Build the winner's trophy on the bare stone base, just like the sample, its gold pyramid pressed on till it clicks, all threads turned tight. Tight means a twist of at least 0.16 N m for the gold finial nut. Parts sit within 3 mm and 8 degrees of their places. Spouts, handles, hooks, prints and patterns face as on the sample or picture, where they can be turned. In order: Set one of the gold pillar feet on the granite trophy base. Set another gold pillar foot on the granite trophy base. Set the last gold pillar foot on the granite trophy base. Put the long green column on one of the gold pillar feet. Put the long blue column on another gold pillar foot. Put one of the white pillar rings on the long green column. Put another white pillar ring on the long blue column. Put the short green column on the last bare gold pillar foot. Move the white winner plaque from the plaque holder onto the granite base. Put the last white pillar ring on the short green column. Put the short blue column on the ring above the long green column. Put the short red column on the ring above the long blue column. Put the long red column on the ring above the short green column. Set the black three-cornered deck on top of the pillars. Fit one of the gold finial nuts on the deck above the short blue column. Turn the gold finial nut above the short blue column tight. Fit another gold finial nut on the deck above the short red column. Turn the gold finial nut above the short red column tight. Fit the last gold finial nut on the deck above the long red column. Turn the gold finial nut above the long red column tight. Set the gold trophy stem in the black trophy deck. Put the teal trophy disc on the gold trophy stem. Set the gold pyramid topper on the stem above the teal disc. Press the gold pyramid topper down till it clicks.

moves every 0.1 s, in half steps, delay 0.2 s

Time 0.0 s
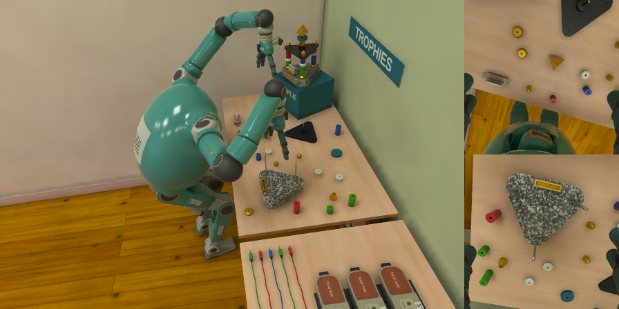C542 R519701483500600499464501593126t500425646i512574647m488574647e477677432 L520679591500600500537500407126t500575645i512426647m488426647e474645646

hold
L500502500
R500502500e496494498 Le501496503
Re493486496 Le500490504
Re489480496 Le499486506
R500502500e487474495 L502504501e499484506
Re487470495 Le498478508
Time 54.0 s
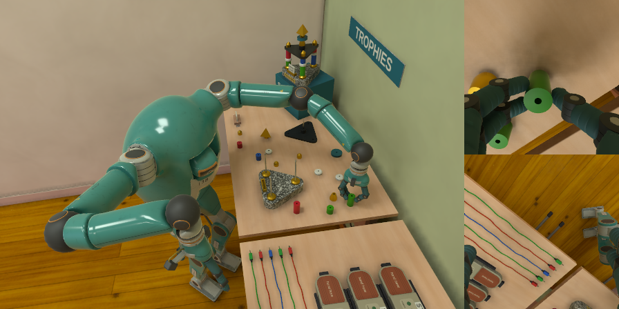C542 R461690356500600500424500564126t500425646i512574647m488574647e387647360 L590753457500600500580500440021t500518646i512480647m488481646e547672514

L500496500t500490496m500507498
L500480500t500490496i500509497m500508497
L497460501m500509497e503468504
L481440501500504500500i500510497
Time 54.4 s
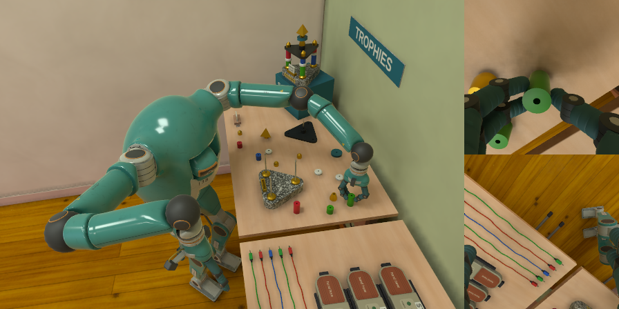C542 R461690356500600500424500564126t500425646i512574647m488574647e387647360 L590752457500600500580500440018t500515645i512480646m488481646e547670514

L458428502500508500500
L435428506500510500500t500489496
L417440507502512501500i500510497m500509497
L408448506502512501500
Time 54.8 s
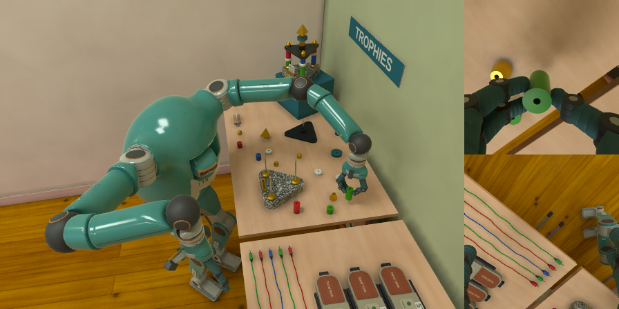C542 R461690356500600500424500564126t500425646i512574647m488574647e387647360 L583739457500600499577499436017t500516645i512481646m488481646e547658521

L406452505499512502500
L406454505499510502500
L405454507502510501500
Re500500500 L403454506502512501500e486458517
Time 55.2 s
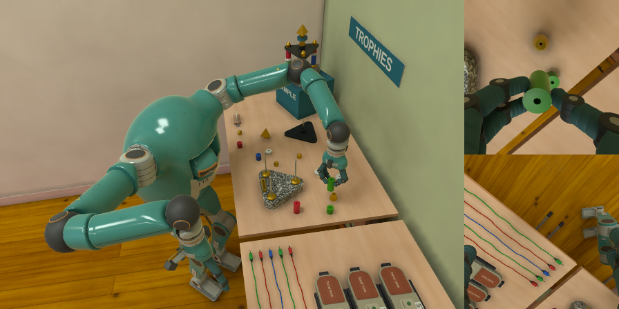C542 R461690356500600500424500565126t500425646i512574647m488574647e388648360 L563727459500600499571499430017t500516645i512481646m488481646e545647530

L403454506501512503500e485460515
L405454507501510503500e485462515
L405456507499510502500e484464505
L404456504499512502500
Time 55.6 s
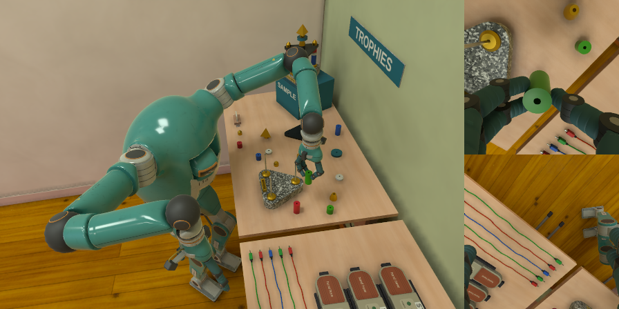C542 R461690356500600500424500565126t500425646i512574647m488574647e387647360 L542717461500600500565500424017t500516645i512481646m488481646e542638533

L403458506502512501500
L408464506502510501500
L417472505499508502500
L436488504501506503500
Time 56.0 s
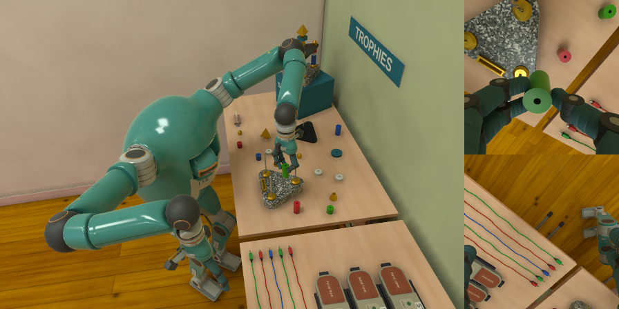C542 R461690356500600500424500564126t500425646i512574647m488574647e387647360 L521708463501600500558500419017t500516645i512481646m488481646e539631532

L459502505502506501500
L481506501
L494502499
L498500499499500502500
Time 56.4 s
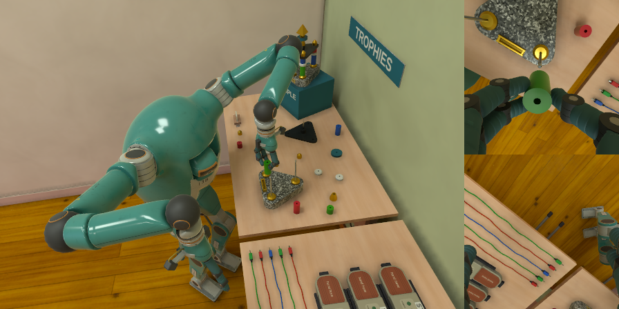C542 R461690356500600500424500564126t500425646i512574647m488574647e388647360 L508706464500600500554500416017t500516645i512481646m488481646e537629530

L500500500
L502502501
L510506503
L518512508
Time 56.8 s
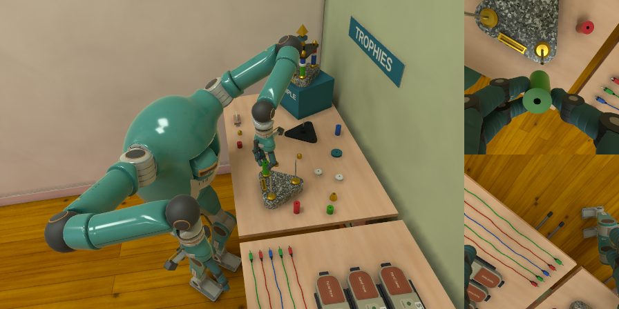C542 R461690356500600500424500564126t500425646i512574647m488574647e387647360 L508706464500600500554500416017t500516645i512481646m488481646e537629530

L517516507e502504508
L511516506
L505514503
L502514501
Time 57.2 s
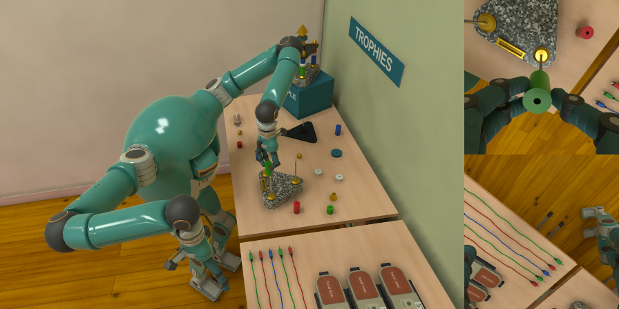C542 R461690356500600500424500564126t500425646i512574647m488574647e387647360 L511709465500600500554500416017t500516645i512481646m488481646e538630532

L500512500
L500510500
L500508500
L500508500
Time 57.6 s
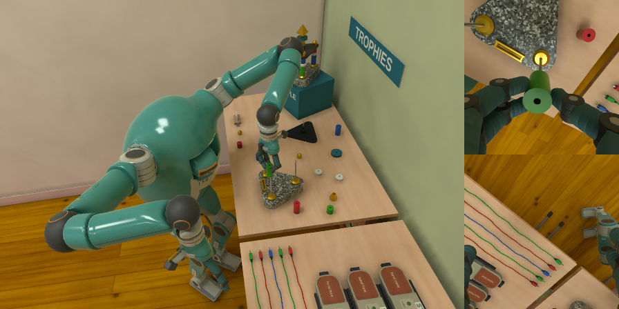C542 R461690356500600500424500565126t500425646i512574647m488574647e387647360 L511712465500600500554500416017t500516645i512481646m488481646e539632531

L500506500
hold
hold
L500518500
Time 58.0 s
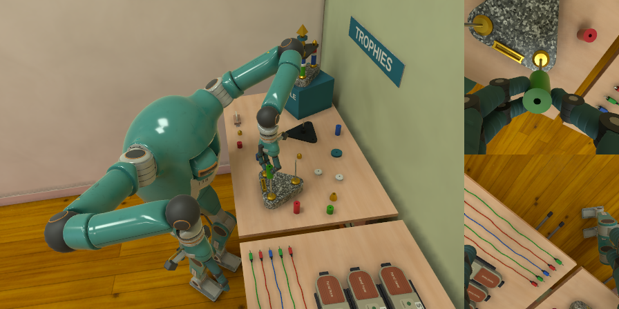C542 R461690356500600500424500564126t500425646i512574647m488574647e387647360 L511713465500600500554500416017t500516645i512481646m488481646e539632531

L500540500
L500564500
L498578499e513530473
L497582501
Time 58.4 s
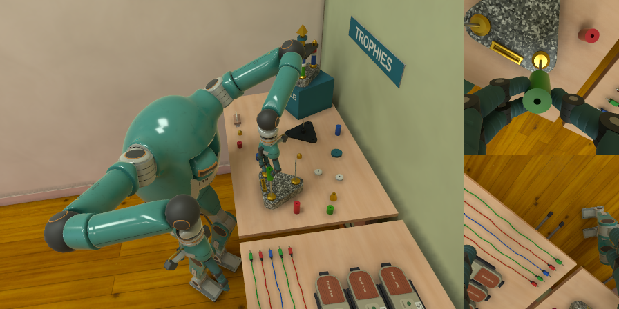C542 R461690356500600500424500564126t500425646i512574647m488574647e387647360 L512719465500600500554500416017t500516645i512481646m488482646e541636528

L497576501
L497558501
L499540502
L497520501
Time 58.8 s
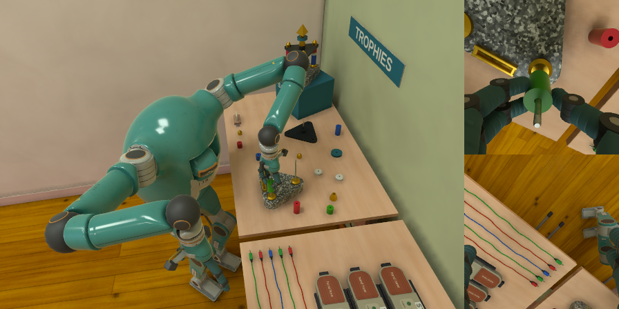C542 R461690356500600500424500564126t500425646i512574647m488574647e388648360 L512737465500600500555500416017t500516645i512481646m488482646e544644522

hold
hold
L499498502t500491497i500507498m500506499
Lt500497499i500502499m500502499
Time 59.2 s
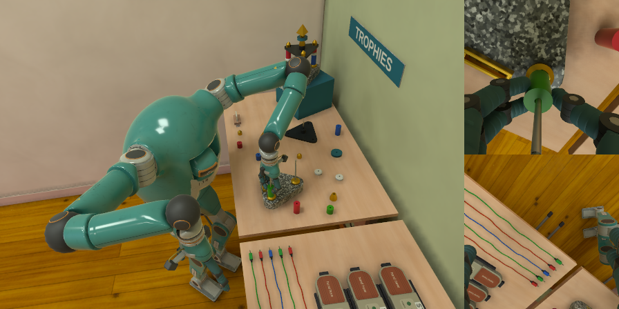C542 R461690356500600500424500565126t500425646i512574647m488574647e388648360 L512740465500600500554500416017t500516645i512481646m488482646e544646522

L497496501t500501500i500499500m500499500
Lt500502500i500498500m500498500
L500496500t500502500i500497500m500496500
L500492500t500503500i500495500m500495500
L500476500500498500500t500513499i500490500m500489500
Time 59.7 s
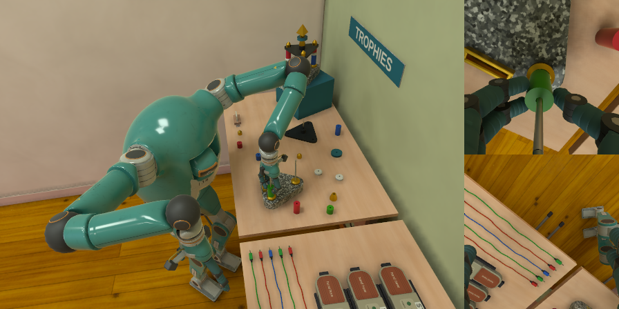C542 R461690356500600500424500564126t500425646i512574647m488574647e388648360 L511740465500600500554500416023t500519646i512479646m488480646e544645522

L502456501500494500500t500511499i500492500m500492500
L510432508500482500500e486458533
L523416517500470500500t500502500e483452552
L541418534500466500500e484462575
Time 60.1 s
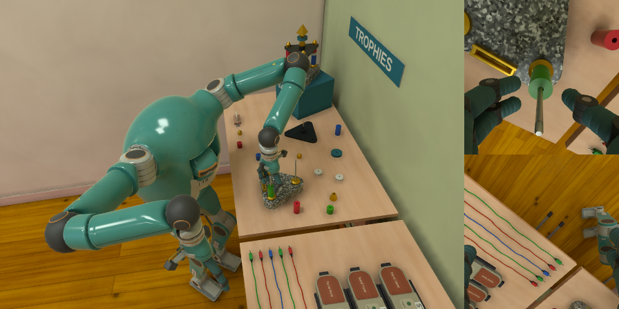C542 R461690356500600500424500564126t500425646i512574647m488574647e388648360 L512730466500600500560500420042t500530645i512471646m488471646e542640526

L557432550500464500500
L571458562502462501500
L579476568502462501500
L582496570501462498500
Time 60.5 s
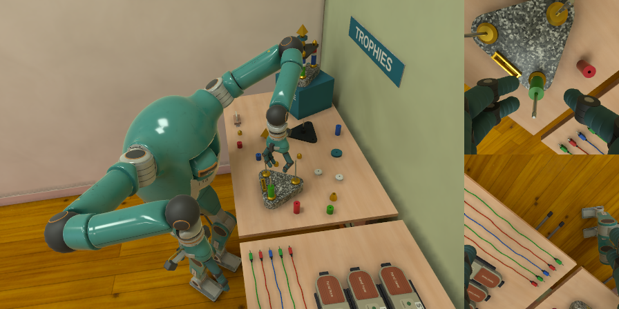C542 R461690356500600500424500564126t500425646i512574647m488574647e388648360 L524716476500600499580500439043t500531645i512470646m488470646e539635546

L583508573501462498500
L580514574503464499500e482520570
L579518573501462498500e481520560
L578518575501462498500e480522557
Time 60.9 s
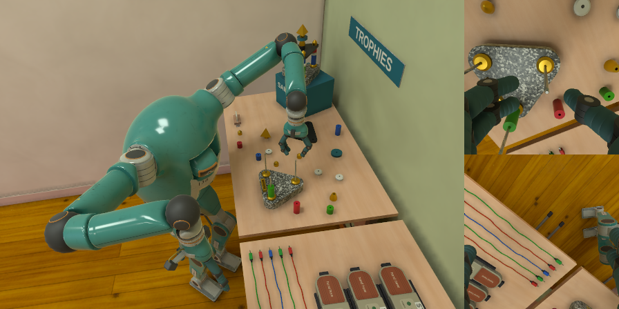C542 R461690356500600500424500564126t500425646i512574647m488574647e387648360 L542716492499600500593501464043t500531645i512470646m488470646e536640564

L574518577500464500500e479520550
L572520581500464500500
L571520582501462498500
L567518585503462499500
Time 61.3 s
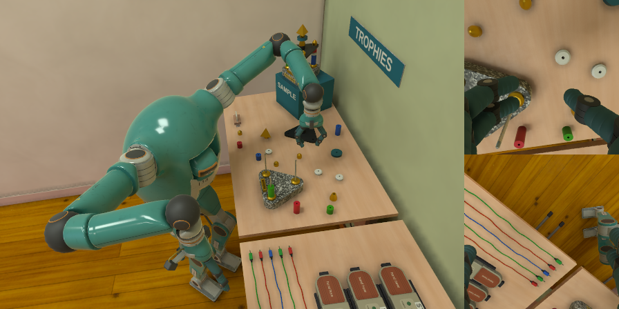C542 R461690356500600500424500564126t500425646i512574647m488574647e387647360 L559720509499600499600501492043t500531645i512470646m488470646e532644576

L563518585501462498500
L561518588501462498500
L560518590501464498500
L557518591501464498500
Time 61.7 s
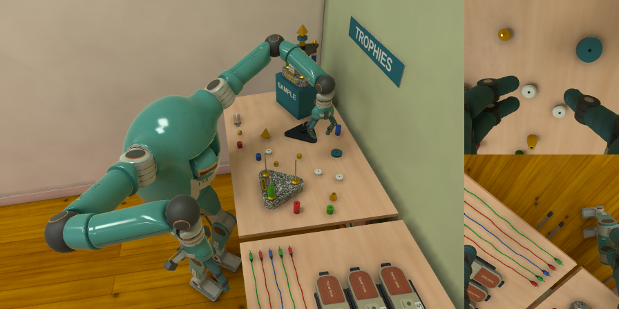C542 R461690356500600500424500564126t500425646i512574647m488574647e387647360 L574725528500600500598500522043t500531645i512470646m488470646e528648584

L553518591500462500500
L552520592500462500500
L551522594501464498500
L549528593501464498500e508504493
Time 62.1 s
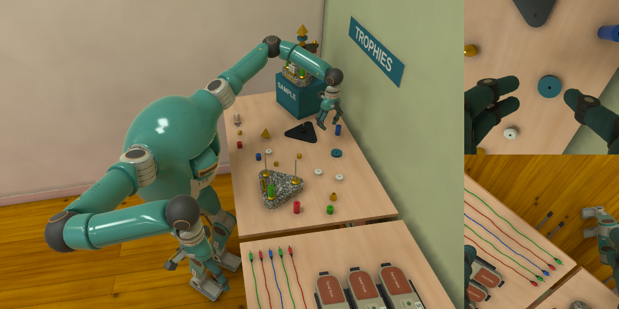C542 R461690356500600500424500564126t500425646i512574647m488574647e387647360 L586729548499600499587501549043t500531645i512470646m488470646e526651587

L548534590503462499500
L545542580501464498500
L536552568500468500500
L524548543500476500500
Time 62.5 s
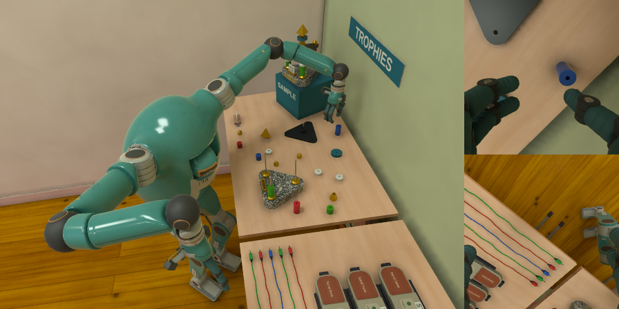C542 R461690356500600500424500565126t500425646i512574647m488574647e387647360 L597736568500600499570501571043t500531645i512470646m488470646e529653584

L512542520501484498500
L503524506501492498500
hold
hold
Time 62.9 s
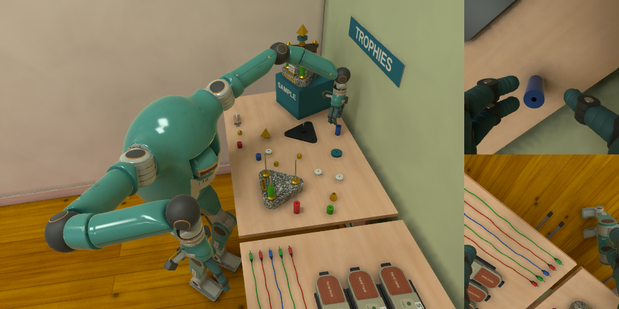C542 R461690356500600500424500564126t500425646i512574647m488574647e387647360 L601745574500600499560500580043t500531645i512470646m488470646e533656580

hold
hold
L505500491497490496500
L508502482494480490500
L511502476493476487500
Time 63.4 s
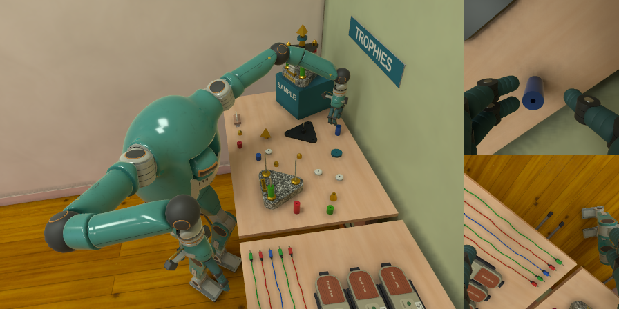C542 R461690356500600500424500564126t500425646i512574647m488574647e387647360 L601745573501600499558500582043t500531645i512470646m488470646e533656581

L509502480494478490500
L507502488497488494500
hold
hold
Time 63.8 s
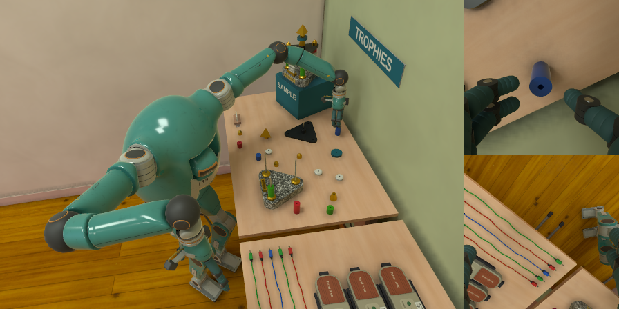C542 R461690356500600500424500564126t500425646i512574647m488574647e387647360 L603746569509600496545500589043t500531645i512470646m488470646e531656582

hold
L500516500t500495500i500504500m500504500
L500532500
L500538500t500495500i500504500
L500532500t500495500i500504500m500504500
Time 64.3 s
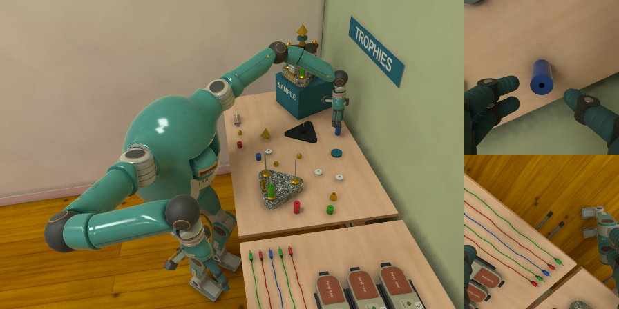C542 R461690356500600500424500564126t500425646i512574647m488574647e387647360 L603748569509599495545500589039t500528645i512472646m488472646e532657581

L498520499t500496500i500504500
Lt500495500i500504500m500504500
L500500500t500496500i500504500m500504500
Lt500496500i500504500
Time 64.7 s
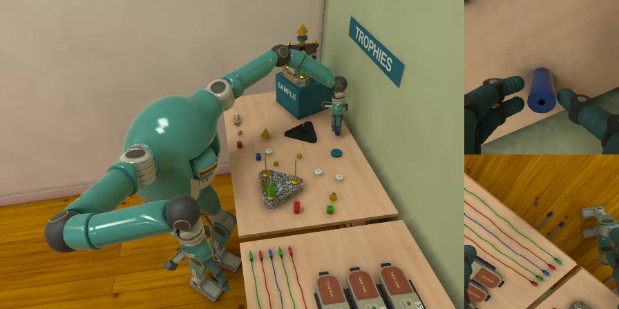C542 R461690356500600500424500564126t500425646i512574647m488574647e387647360 L603754569509599496545500589029t500523645i512477646m488476646e534658580

Lt500496500i500504500m500504500
Lt500496500i500504500
Lt500501500i500504500m500504500
Lt500498499i500501500m500501500
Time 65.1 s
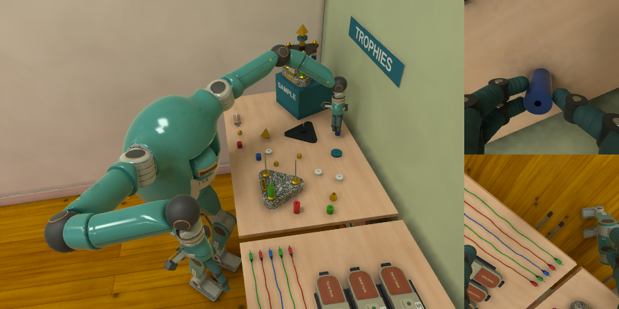C542 R461690356500600500424500564126t500425646i512574647m488574647e387647360 L603753569509599496545500589021t500518645i512481646m488480646e534658580

Lt500492497i500504499m500503499
Lt500486495i500507497m500506498
L500498500t500487495i500509497m500508497
L496482495498502499500i500510497m500509497
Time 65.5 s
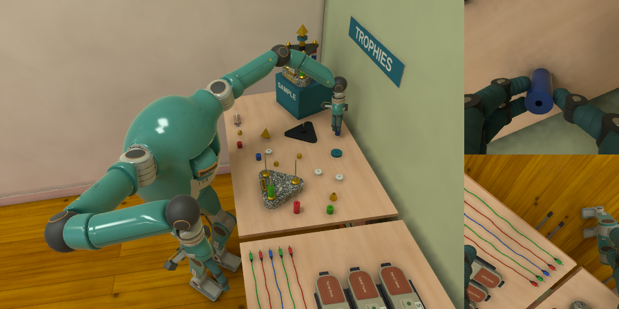C542 R461690356500600500424500564126t500425646i512574647m488574647e387647360 L603753569509599496545500589019t500517645i512482647m488481646e534658580

L492464486498508499500m500510497
L476452469500520500500
L461448447500534500500m500509497
L450452434500540500500
